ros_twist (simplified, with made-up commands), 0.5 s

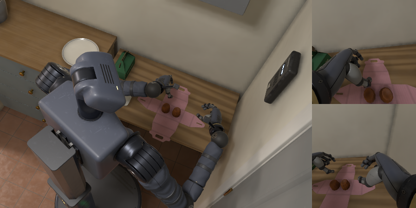R 542 -192 151, 8 71 -70, 98 6 17, 32, tips 15 23 124, 24 70 126, 6 71 126, -10 40 66, -22 39 59. L 561 8 103, 34 -32 -89, -78 -62 -8, 43, tips 15 -6 121, 15 -85 118, 6 -43 74, -10 -40 66, -22 -39 59. Base. Camera -217 -401 1448, 42 26 -87, 67 -74 10

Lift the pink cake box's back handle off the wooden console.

right_twist: {linear: {x: 0.000, y: 0.000, z: 0.000}, angular: {x: 0.00, y: 0.00, z: 0.00}}
right_gripper: {position: 0.032}
right_thumb: {thumb_x: 0.000, thumb_y: 0.000, thumb_z: 0.000}
right_index: {index_x: 0.000, index_y: 0.000, index_z: 0.000}
right_middle: {middle_x: 0.000, middle_y: 0.000, middle_z: 0.000}
right_ring: {ring_x: 0.000, ring_y: 0.000, ring_z: 0.000}
right_little: {little_x: 0.000, little_y: 0.000, little_z: 0.000}
left_twist: {linear: {x: 0.067, y: 0.005, z: -0.022}, angular: {x: 0.24, y: 0.17, z: -0.18}}
left_gripper: {position: 0.030}
left_thumb: {thumb_x: 0.002, thumb_y: -0.017, thumb_z: -0.015}
left_index: {index_x: 0.001, index_y: 0.013, index_z: -0.010}
left_middle: {middle_x: 0.000, middle_y: 0.000, middle_z: 0.000}
left_ring: {ring_x: 0.000, ring_y: 0.000, ring_z: 0.000}
left_little: {little_x: 0.000, little_y: 0.000, little_z: 0.000}
cmd_vel: {linear: {x: 0.000, y: 0.000}, angular: {z: 0.000}}
